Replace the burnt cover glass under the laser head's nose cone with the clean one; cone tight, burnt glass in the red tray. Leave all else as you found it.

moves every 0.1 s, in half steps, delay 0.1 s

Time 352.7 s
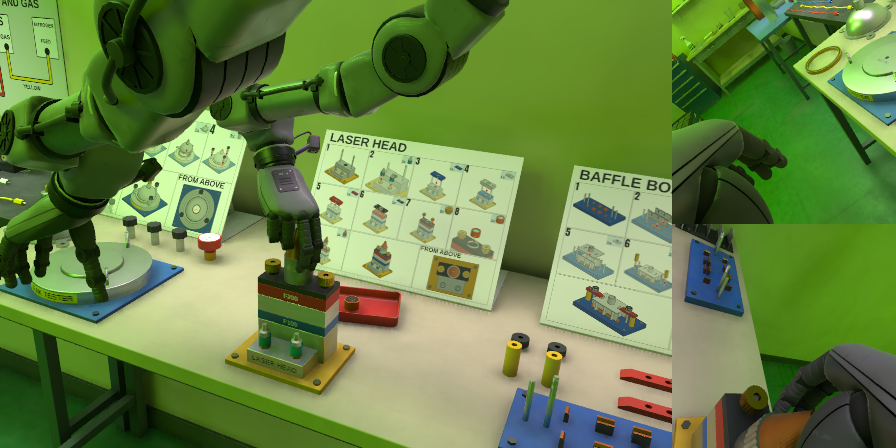C522 R489602465500600500546500411043t515518624i523576626m505576625r489540566l473538560e525520435 L417595423500600500591500458096t515512623i526395624m505394625r484394622l460398603e478509349

R500500498500500500500t501512498i499492499m500494498r500500499l500500499
Rt502527493i499487497m500488496r500500497l500500497
Rt503535488i499482495m500485494
R500500500500502500500t503533490i499484496m500487496r500500497l500500498
R500500500500516500500i499482496m500485496r500500497l500500498
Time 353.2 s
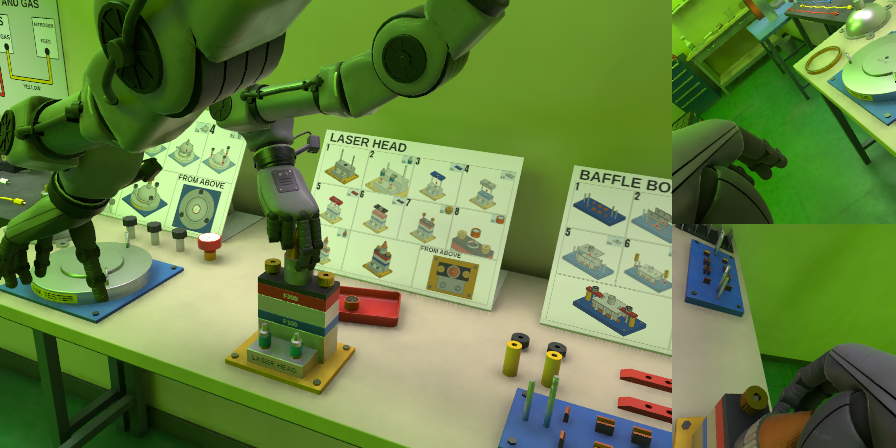C522 R489602465500600500546500411037t515520624i523574625m505572625r489540563l473538557e525520435 L417595423500600500591500458096t515512623i526395624m505394625r484394622l460398603e478509350

R500500498500536500500t503530491i499483496m500486496l500500498
R500500500500564500500t503527492i499485496m500488496r500500497l500500498
R500500500500586500500t503524494i499487497m500490497l500501498
R500500500500600502500t503521495i499489498m500491498r500501497l500501498
R500500500500608502500t503519496m500492498l500501498
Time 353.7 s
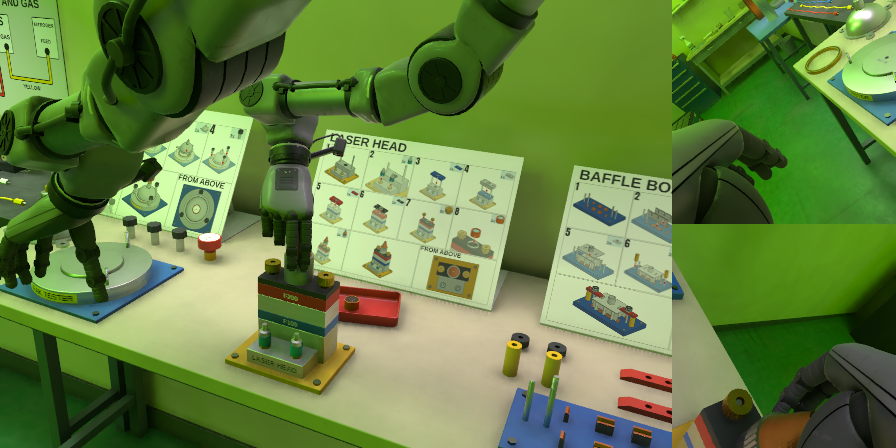C522 R489602465501600501507501400038t514520624i523574625m505572625r489540559l473538554e536525437 L417595423500600500591500458096t515512623i526395624m505394625r484394622l460398603e478509349

R500500500498610502500t502518496i499490498m500493498r500501498l500501498
R500500500498610502500t502517496r500501499
R500500498500608502500i499491498r500501499l500501499
R500500498500608502500t503520496i499490498r500502499
R500500498500608502500t503523495i499489498m500491498
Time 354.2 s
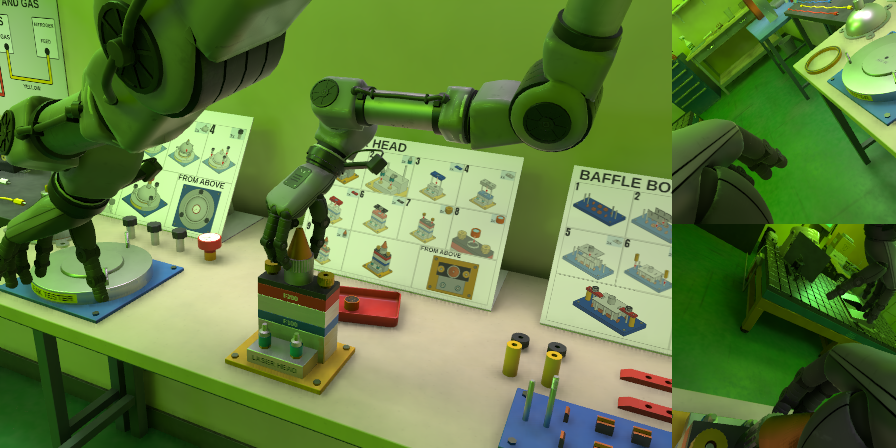C522 R489602465501600500416501446038t514519624i523573625m505572625r488542556l472540551e566534434 L417595423500600500591500458096t515512623i526395624m505394625r484394622l460398603e478509349

R500500498500608502500t504525494i499488498m500491497
R500500498502608502500t504524494
R500500498502610500500t505523495
R498500498502608500500
R498502498502608500500t504521495i499488497
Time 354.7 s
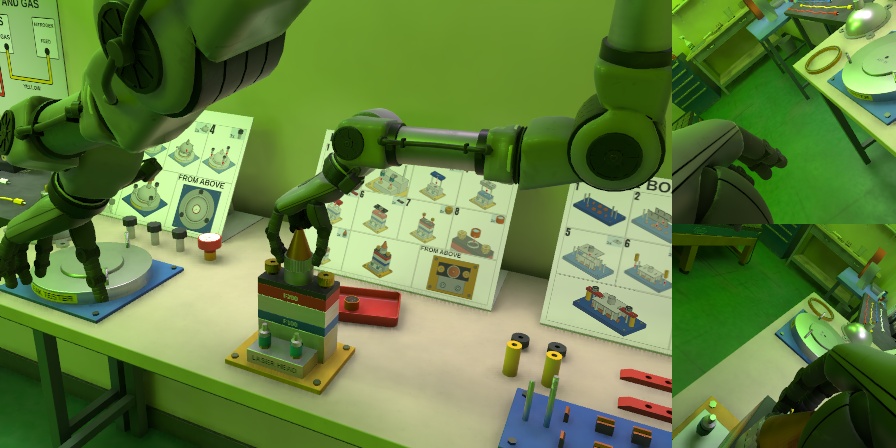C522 R489602465500600499408501538038t514520624i523574626m505573625r488543556l472540551e577540415 L417595423500600500591500458096t515512623i526395624m505394625r484394622l460398603e478509349

R498502498502608498500
R498502496502610498500t504520496i499489498m500492498
R498500496502610498500
R498500498502608498500t504522495m500491498
R496502498502608498500
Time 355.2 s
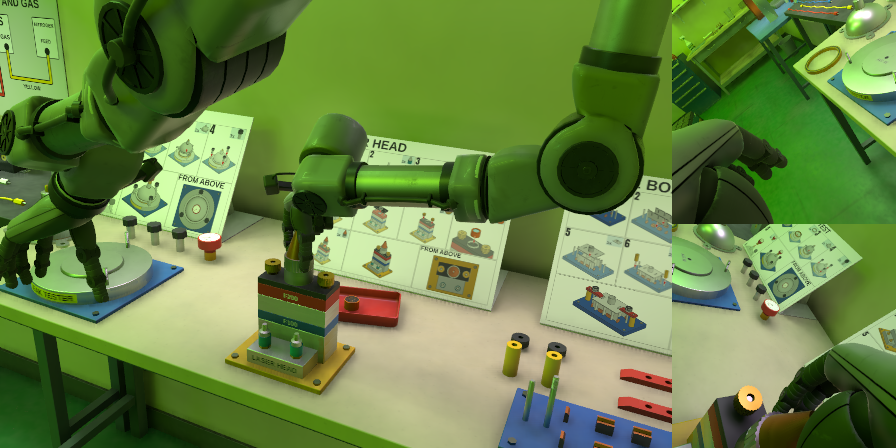C522 R489602465499600499479501598038t515521624i523574626m505573625r488543556l472540551e564541398 L417595423500600500591500458096t515512623i526395624m505394625r484394622l460398603e478509350

R496502498502610496500t503520495
R496500500500604496500
R496500500500594498500t503519496m500491498
R498500500500582498500
R498500500500566498500
